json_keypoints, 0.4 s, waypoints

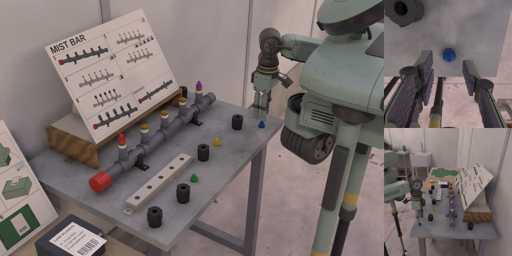R 444 -190 60, 0 0 -100, 1 -100 0, 38. Base. Camera -69 1019 798, 47 -71 -53, -83 -55 0
{"arm": {"points": [443.5, -190.7, 180.3, 443.8, -161.1, 60.4, 444.1, -219.4, 60.1]}, "base": [0.0, 0.0, 0.000]}

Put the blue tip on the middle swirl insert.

{"arm": {"points": [444.2, -191.8, 139.8, 444.4, -162.2, 19.9, 444.7, -220.5, 19.7]}, "base": [0.0, 0.1, 0.000]}
